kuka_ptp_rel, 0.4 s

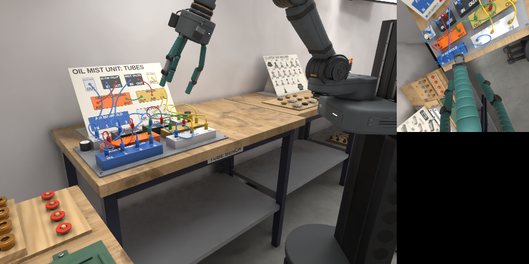R joints -29 8 30 66 -31 76 36, 691 219 1065, 38 -2 -92, -52 -83 -20, 80. Torso joints 714. Base. Camera 566 995 1184, 6 -94 -33, -100 -7 0

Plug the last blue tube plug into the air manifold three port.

END
